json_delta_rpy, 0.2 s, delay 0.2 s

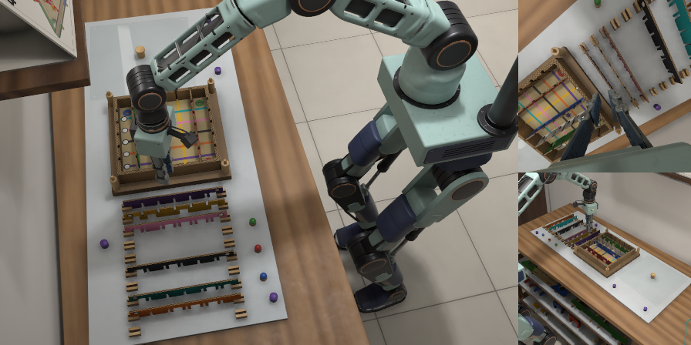R 644 28 120, 1 0 -100, 38 93 1, 20. Base. Camera 602 793 1231, -12 -54 -83, -97 22 0

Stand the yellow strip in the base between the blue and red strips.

{"arm": {"position": {"x": -1.6, "y": 12.2, "z": -20.0}, "rotation": {"roll": 0.0, "pitch": 0.4, "yaw": 5.5}}}
